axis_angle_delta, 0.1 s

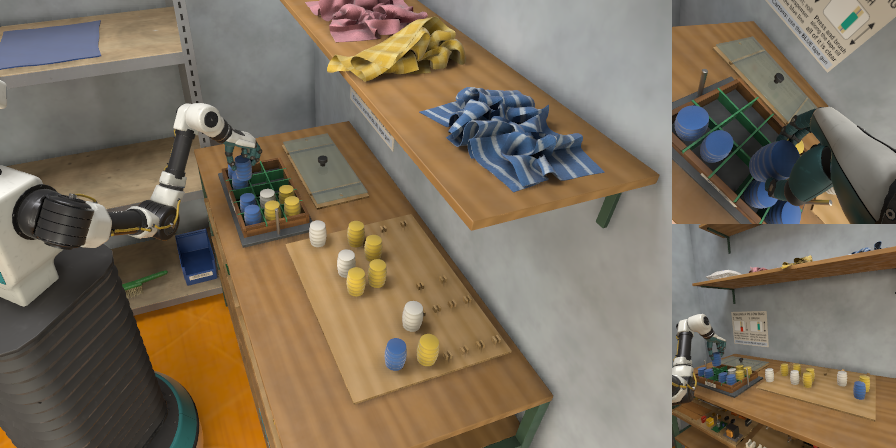R 587 -267 177, 0 0 -100, 85 -52 0, 44, tips 15 14 124, 24 74 125, 6 73 125, -10 43 56, -22 42 51. Base. Camera -551 -1086 1116, 69 31 -65, 41 -91 0

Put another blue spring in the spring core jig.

position: 0.4 1.3 -3.0; rotation: 0.75 -0.05 0.66 0.4; gripper: 2.9; thumb: 0.2 1.5 -0.2; index: -0.1 -0.8 -0.2; middle: 0.0 -0.7 -0.2; ring: 0.0 0.0 0.0; little: 0.0 0.0 0.0
base: 0.0 0.0 0.0
